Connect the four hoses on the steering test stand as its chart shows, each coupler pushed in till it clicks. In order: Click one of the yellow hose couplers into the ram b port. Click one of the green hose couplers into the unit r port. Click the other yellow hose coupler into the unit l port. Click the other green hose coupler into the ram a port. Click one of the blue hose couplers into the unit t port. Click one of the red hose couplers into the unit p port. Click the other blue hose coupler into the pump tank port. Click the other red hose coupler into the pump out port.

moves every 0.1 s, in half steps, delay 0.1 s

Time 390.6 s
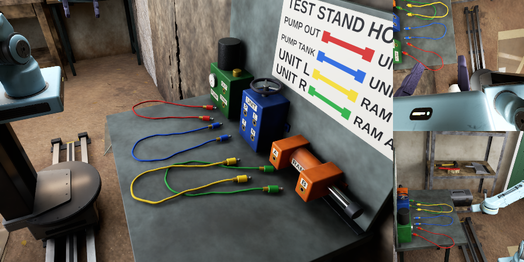C537 R404552464522563426408487462072e324493467

hold
B500498500
B500492500
B500483500
B500474500
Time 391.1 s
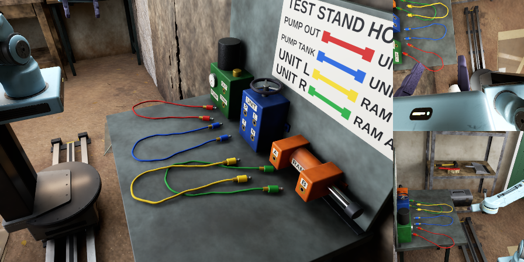C537 R405552462522563426408487462072e324493466

B500466500
B500458500
B500453500
B500447501
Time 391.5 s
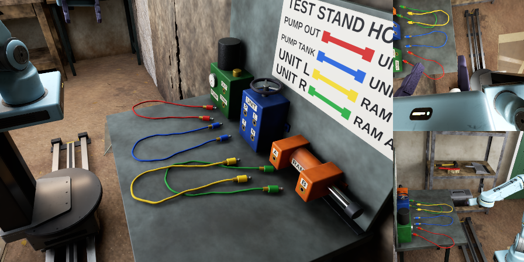C537 R411552447522563426408487462072e329493453

B500442501
B499438500
B499436500
B500434500
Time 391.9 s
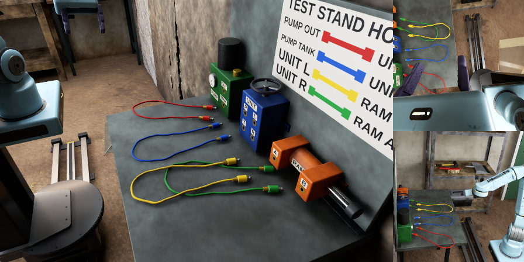C537 R420552422522563426408487462072e338493429

B500434500
B500433500
B500435501
B500437501
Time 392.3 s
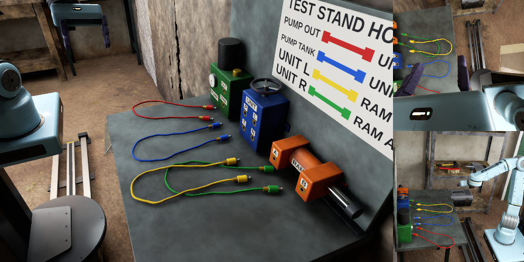C537 R430552395522563426409487462072e348493402

B499441500
B499446500
B500451500
B500458500
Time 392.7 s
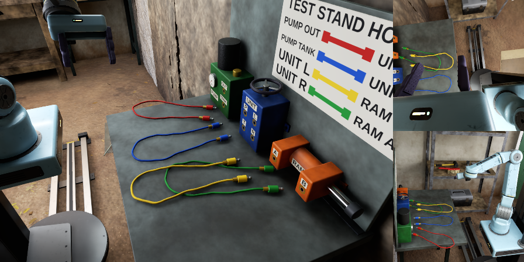C537 R439552371522563426409487461072e357493377

B500466500
B500473500
B500480500
B500489500
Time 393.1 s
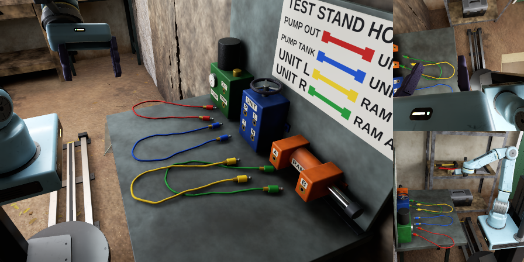C537 R445552358522563426409487461072e363493362

hold
hold
hold
hold
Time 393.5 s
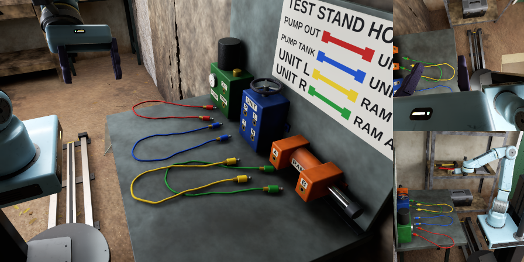C537 R445552357522563426409487461072e364493359

R503502500
R506504500501498501500
R510508498503496503500
R511512497503494503500
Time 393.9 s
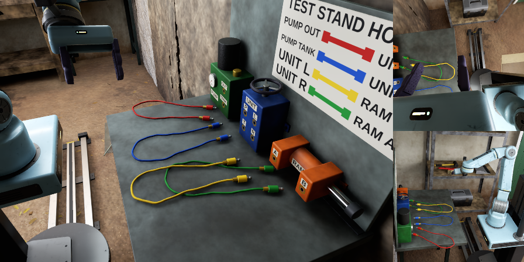C537 R446553357523564427409487460072e365493359

R514514499504492504500e507502495
R518516501506490503500e508502497
R521518500506490503500e511502494
R524522497507490504500e515504492
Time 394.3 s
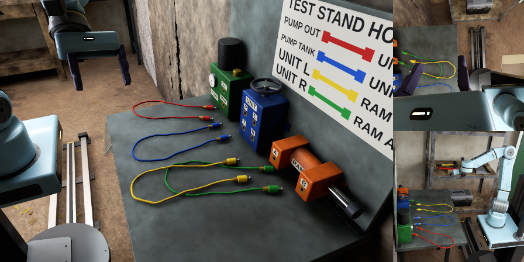C537 R449556356526567430412486454072e367494358

R527524500509488505500e515504492
R528526502509486505500e518504492
R531528501509484505500e519506491
R533534503510484504500e521506492
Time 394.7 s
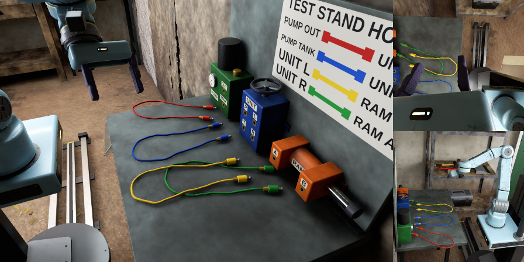C537 R455562356529572437417486445072e370495357

R534536504512482505500e522506493
R536536505512482505500e525506493
R537538507511482502500e527508492
R539540508513480501500e528508493
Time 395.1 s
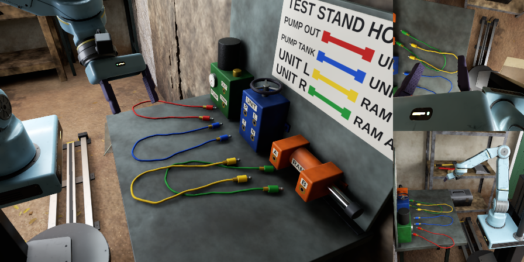C537 R463570357534578448426488434072e376496356

R539540508514480502500e530508497
R540542510514480502500e531508499
R540542512513480501500e533508500
R539542514511480499500e534508501
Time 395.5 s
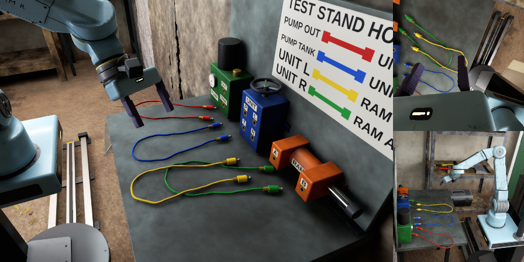C537 R472579359539584461437494423072e383498355

R539542514511480499500e534508504
R537540512513480498500e534508504
R537540512511480497500e534508507
R537538512510480495500e536510508
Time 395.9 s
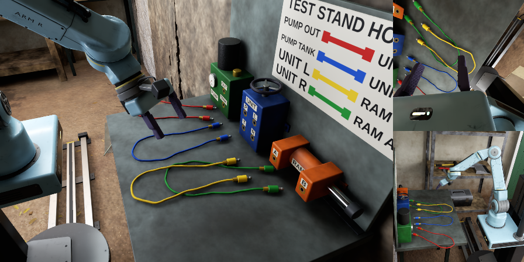C537 R480588362544586475449501414072e391500356

R539536514511480494500e536510511
R537534512510482492500e536508514
R536532511507482493500e536510517
R534528510505482491500e535510518
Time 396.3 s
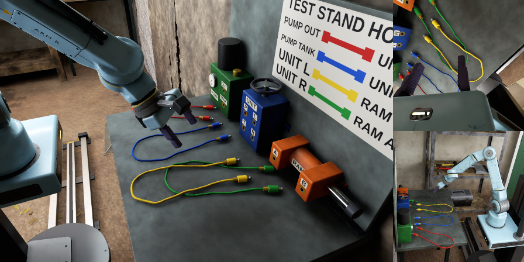C537 R489596365551585488462510408072e399502358

R534524507505482488500e533508520
R533520508505484488500e532508521
R531516507502484489500e529508524
R531512504501484487500e530508527
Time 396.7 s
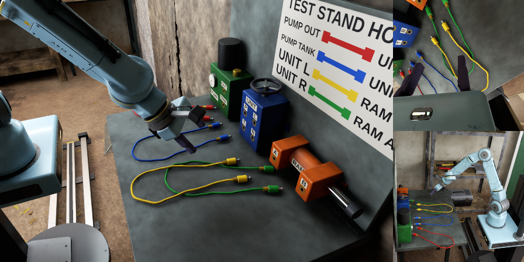C537 R496601367558581498476516404072e407504362

R531508504501484487500e530508527
R529506504499484486500e527506527
R527502503497484486500e525506529
R526498502497486486500e523506529
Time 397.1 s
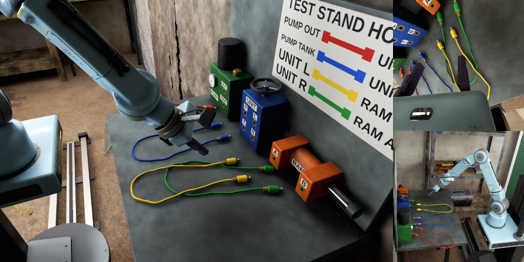C537 R503603368566575506490517402072e413506368

R524494503497486486500e521506527
R524490503497486486500e518506527
R523490502495486485500e518506527
R520488502494486486500e515504528
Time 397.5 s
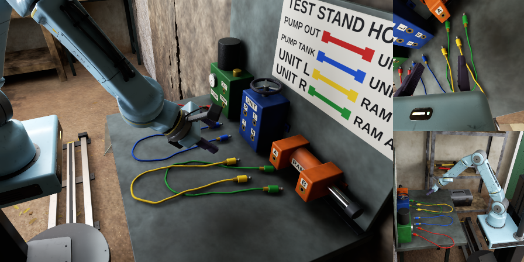C537 R509601369573568512502515401072e417507374

R519486503494488486500e514504526
R516484504494488486500e512504525
R516484504492488488500e511504524
R513484504494490489500e508502521
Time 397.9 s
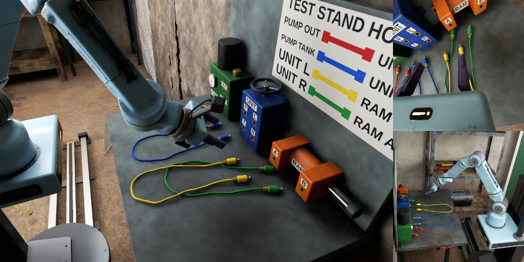C537 R512598369578560516513509401072e421508380

R510484504495490490500e508502518
R510484504495492490500e506502517
R509486505495492490500e506502517
R507488504495494493500e505502515
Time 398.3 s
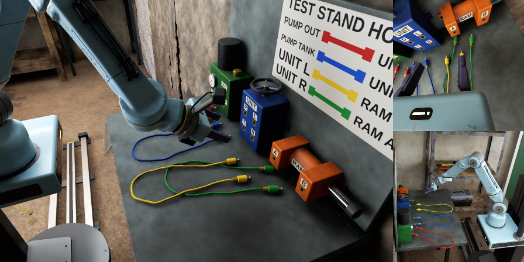C537 R515595370581555519521504402072e422508384

R506490503495494493500e503502511
R504492501497496494500e503502508
R503494500498498496500e502502507
R501496501
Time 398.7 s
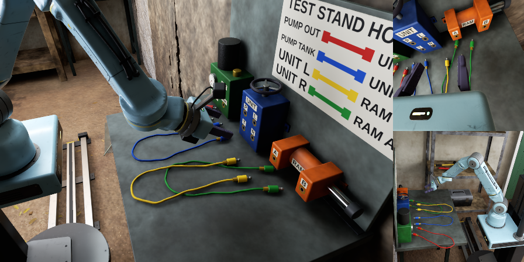C537 R516592371583552521524501403072e423509387

R501498501500498500500
hold
R500500500
hold
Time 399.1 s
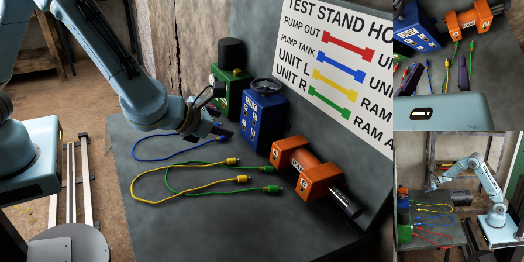C537 R516592371583552522525500403072e423509387

R499502501500500500490
R499518501500504500500
R500542503499506501474
R500570506499510501500
R500590506500514503475
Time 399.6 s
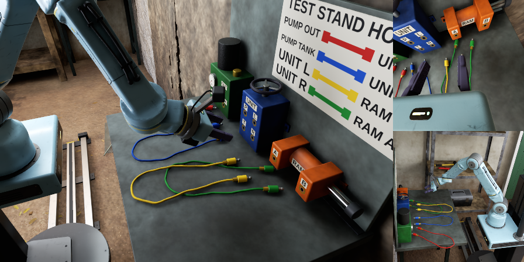C537 R516596371583552520523500403054e425511388

R499598507499516504500
R499598507497516503484
R499580507499512501500
R499556504499508501500
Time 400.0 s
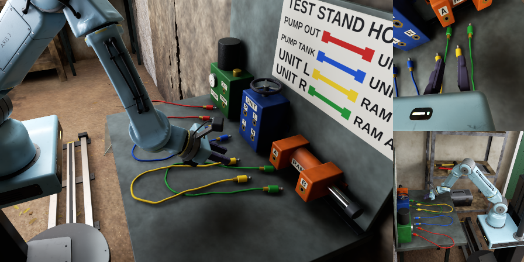C537 R516617373584554510512500401023e437521393

R499530501500506500500
hold
hold
hold
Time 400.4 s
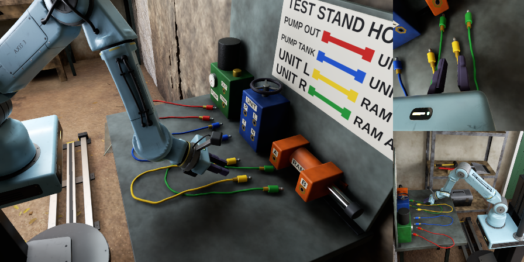C537 R516625373584554506508500400022e442527395

R513514501500496500500
R524528503500494500500
R527534503501494501500
R521532503500496500500
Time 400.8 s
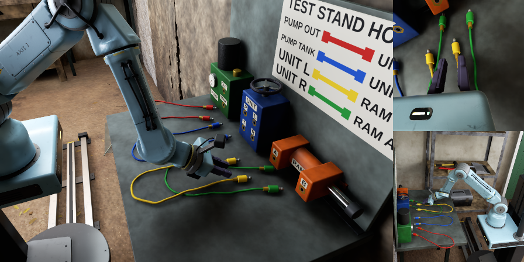C537 R519628374583554508510500401022e444530395

R516534501
R509530502
R504518501
R503508500
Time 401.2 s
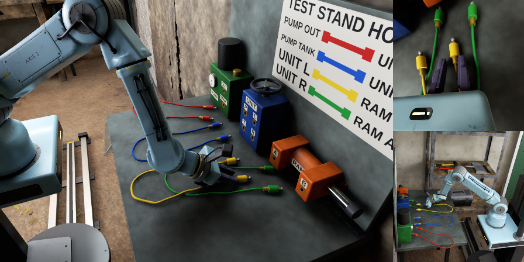C537 R522635374583555510512500401022e448537394

hold
hold
hold
R501504501499500501478
hold
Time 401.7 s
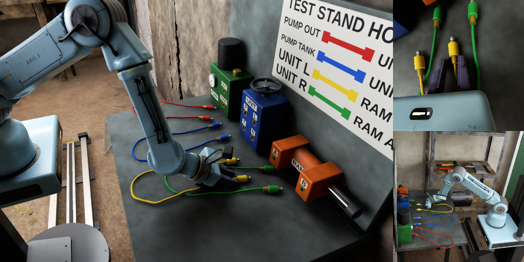C537 R522636374583554510512500401022e449538394

hold
hold
hold
hold
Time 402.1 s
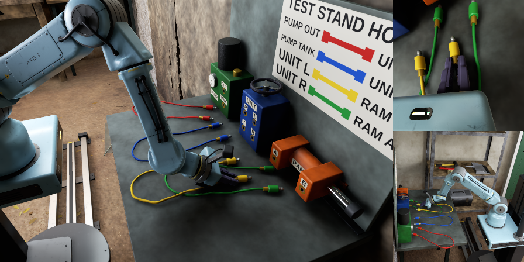C537 R523636375583554510512500401009e449538394

hold
R500504497
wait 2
R501482496
R505462488500498500500
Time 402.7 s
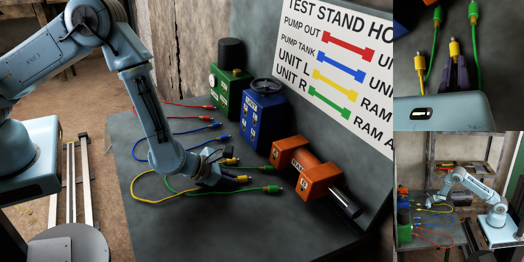C537 R523636375583554510512500401009e449538394

R523458466500492500500e485480457
R541470440500484500500e495500428
R550478427501480501500e503518419
R553480424501478501500e506530422
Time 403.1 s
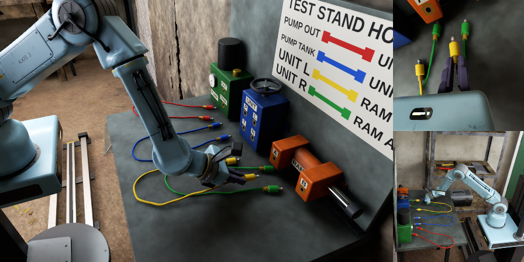C537 R528628367582555515518499402009e446535386

R550484427500478500500
R548486436501480499500
R541490464501488499500
R532494489
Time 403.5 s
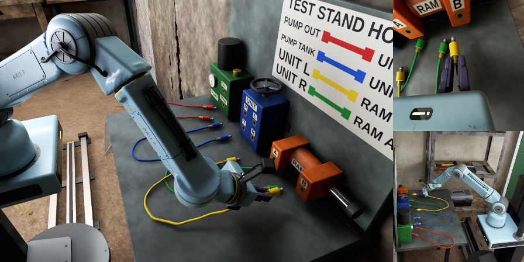C537 R539625352579555528534500406009e448543371

R518498501
hold
hold
hold
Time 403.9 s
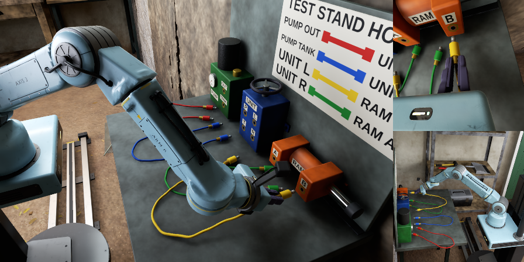C537 R544624350578555529535500406009e450546369

R511496502
R520494502
R523496505
R520500505
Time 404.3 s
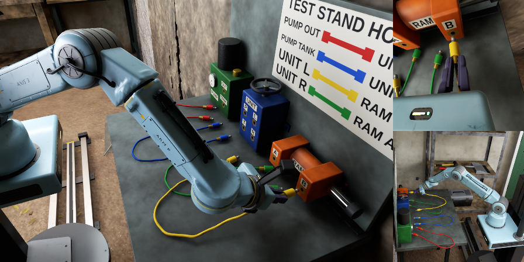C537 R546623351578555530535500406009e450547370

R519500506
R516498506
R519498506499500499500
R523498507
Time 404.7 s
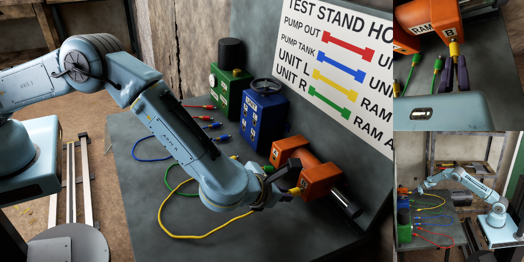C537 R550623352578555530536500407009e452550370

R523498507
R526498510
R526498510
hold
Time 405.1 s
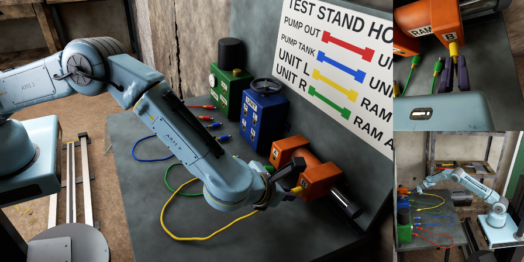C537 R552623353577556530536500407009e452552371

hold
R506498503
R496498499
R494498497
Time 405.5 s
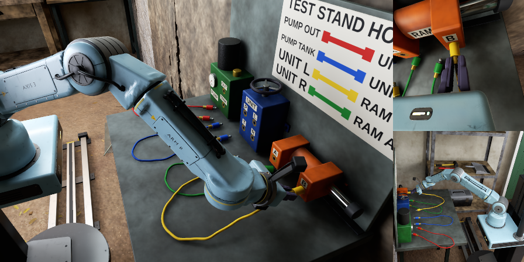C537 R552624353578555529536500407009e453552371

hold
hold
R496498496500498500513
hold
hold
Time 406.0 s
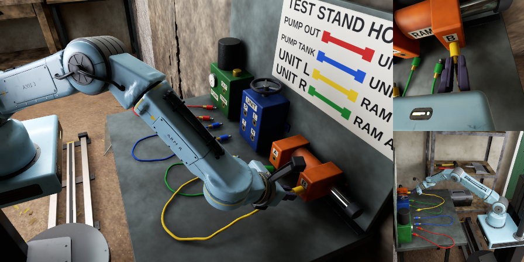C537 R552624353578555530536499407010e452551371

R499498501
hold
hold
hold
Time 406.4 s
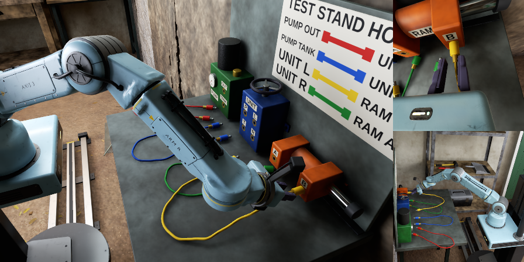C537 R551623352578555530536499407022e452551371

hold
hold
R501500499
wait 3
R484484491
R467468486
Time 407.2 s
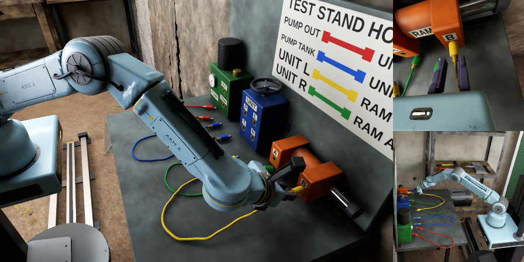C537 R551623352578555530536499407022e452551371

R447468508500496500500
R434482540500490503500
R432498565500484503500
R434514581499482501500
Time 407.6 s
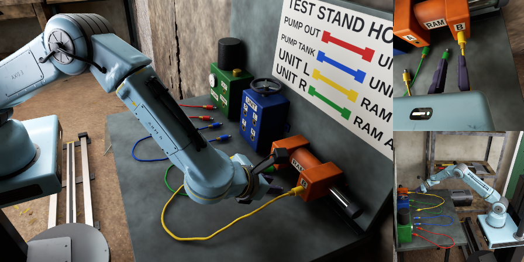C537 R540617354577555532539500408022e447539372

R437524586499482501500
R436524588500482503500
R437520584500482503500
R443520578500482503500
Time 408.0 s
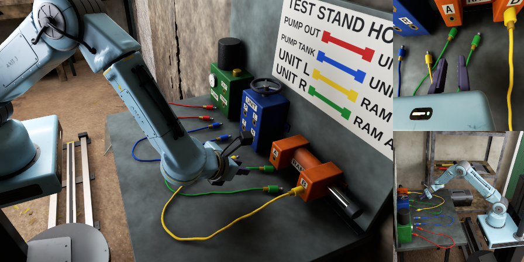C537 R526621372571556542551499414022e443532378

R455516562499486501500
R469512540499490501500
R484506521
hold
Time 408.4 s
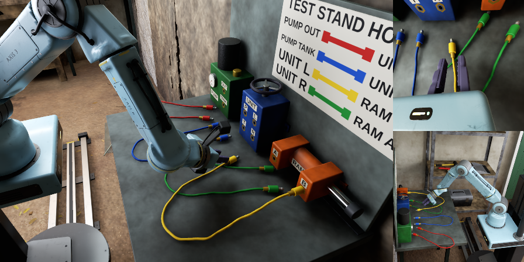C537 R515624385566557548559499420022e442528383

hold
hold
R516512512500502500503
R532522524500506500506
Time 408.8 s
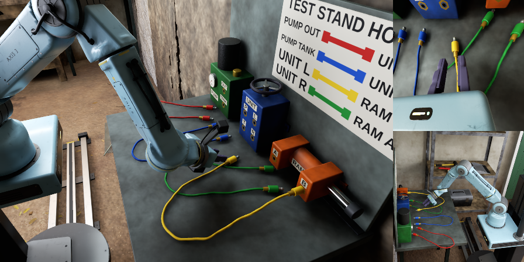C537 R515625386566557549560499420022e442528383

R541530529500508500500
R538532527500506500500
R528534520500504500500
R516532512
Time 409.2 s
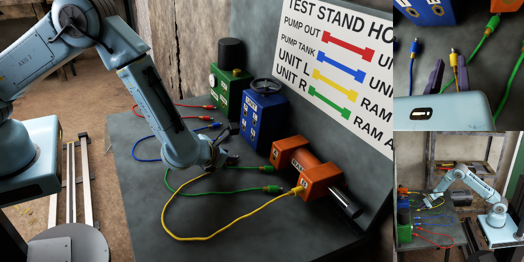C537 R523632393568557546556500417028e447535387

R507522504
R504510501
hold
hold
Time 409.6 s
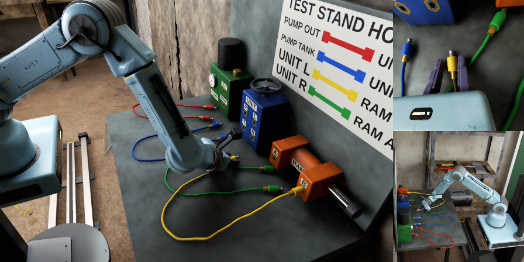C537 R525636393568557545556500417028e449539388

R500500500500500500472
hold
hold
hold
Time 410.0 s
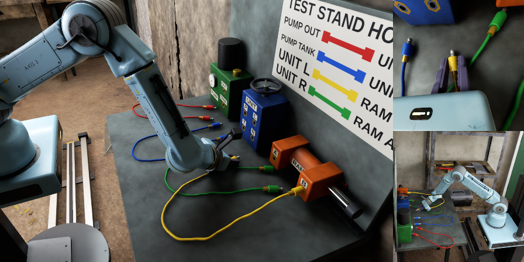C537 R525636394568557546556500417017e449539388

hold
hold
hold
hold
R496482496
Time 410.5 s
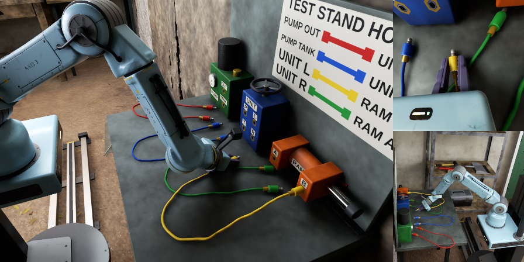C537 R525636394568557545556500417016e449539388

R491466486
R480470466500504500500
R469488448500508500500
R469504448500508500500
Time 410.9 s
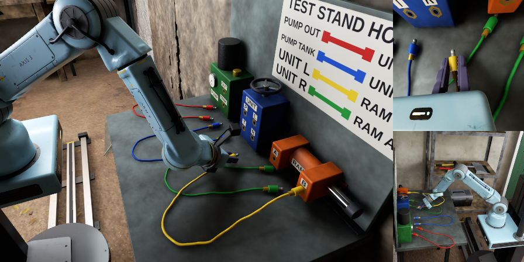C537 R523631390569557544555500416016e446535387

R477514460500506500500
R488524475
R492524488
R498516496
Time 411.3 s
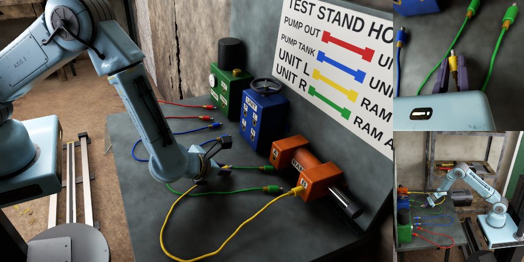C537 R518633381571557541551500414016e446535382

R499506499500500500512
hold
hold
hold
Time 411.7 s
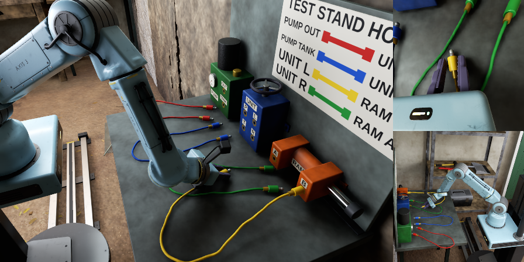C537 R517635380571557541551500414028e447536381

hold
hold
R509482502500508500500
R519468503500516500500
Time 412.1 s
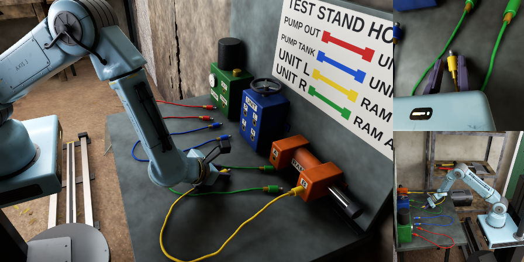C537 R517635380571557541551500414028e447536381

R527468506500524500500
R533474506501530499497
R533482506500534497500
R531486504500534497496
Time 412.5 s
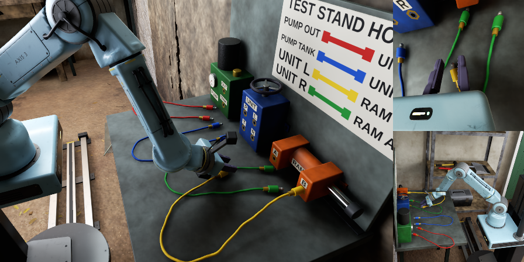C537 R523629381577557529535500406028e445532387

R530488506499534499500
R531490504499534499496
R530490506501534499500
R529492504501532499500
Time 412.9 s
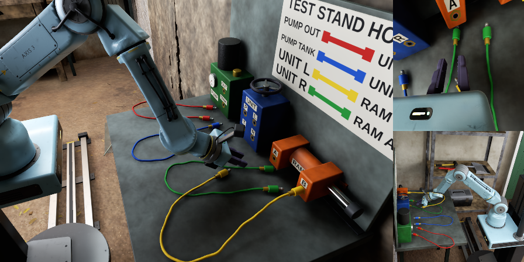C537 R530626382583556508510499401023e445532399

R520494505499524499500
R513496504499514499500
R506496500500508500500
hold
